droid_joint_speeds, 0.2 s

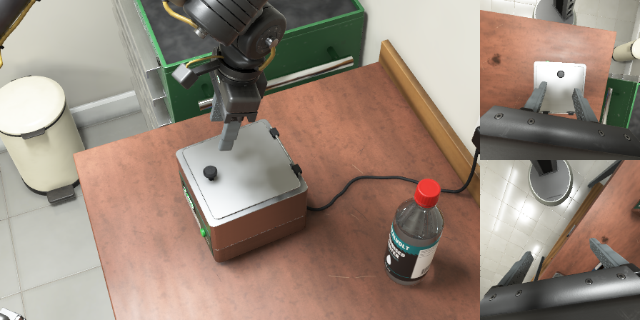R joints 152 -5 -119 106 -36 50 -150, 385 29 355, 0 0 -100, 0 100 0, 110. L joints -27 130 12 97 -73 46 152, 400 523 261, -20 -16 -97, -63 78 0, 50. Torso joints 802. Camera 748 -46 1064, -29 52 -80, 90 43 -5

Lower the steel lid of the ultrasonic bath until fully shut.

[0.00, 0.03, 0.00, 0.03, 0.00, -0.02, 0.00, 0.00, 0.01, 0.01, 0.02, 0.02, -0.01, 0.00, 0.03, 0.54, 0.001]
